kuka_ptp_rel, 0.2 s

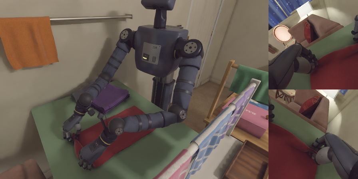R joints 34 12 -39 78 7 -68 49, 639 -93 815, 4 12 -99, 99 -17 2, 3, tips 17 44 121, 21 62 125, 4 61 125, -13 58 122, -28 60 109. L joints 36 13 -37 73 21 -50 26, 675 75 833, 14 -20 -97, -97 16 -17, 0, tips 19 -45 123, 21 -59 127, 4 -51 124, -13 -48 121, -28 -51 110. Torso joints 731. Base. Camera 827 459 1441, -66 -54 -53, -65 76 3

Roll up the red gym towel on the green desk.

R: PTP_REL {A1 0.01, A2 0.09, A3 0.09, A4 0.42, A5 0.07, A6 -0.37, A7 -0.06}
R: GRIP(0.0)
R: SET_thumb({thumb_x -1.0, thumb_y -4.2, thumb_z 1.7})
R: SET_index({index_x -0.2, index_y 1.2, index_z 0.5})
R: SET_middle({middle_x 0.7, middle_y 0.0, middle_z 0.7})
R: SET_ring({ring_x 0.0, ring_y -1.6, ring_z 0.0})
R: SET_little({little_x -0.2, little_y -2.6, little_z 0.0})
L: PTP_REL {A1 -0.03, A2 0.02, A3 0.00, A4 0.07, A5 -0.02, A6 -0.02, A7 0.02}
